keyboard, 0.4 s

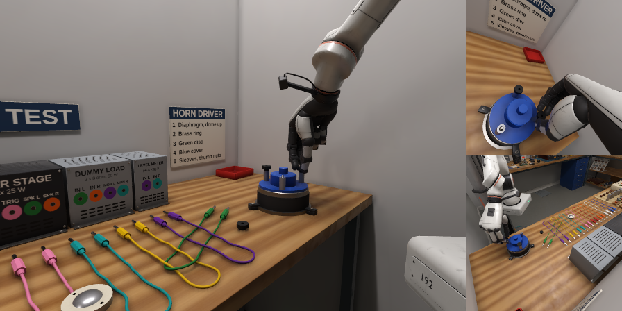R 190 124 703, 1 100 0, -8 0 100, 17, tips 22 46 176, 34 84 177, 9 85 177, -14 61 79, -31 60 72. Base. Camera 1038, 0 14 99, 100 0 0

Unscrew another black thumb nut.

> r1 e17 z6 thumb 0 -6 1 index 0 6 0 middle 0 5 0
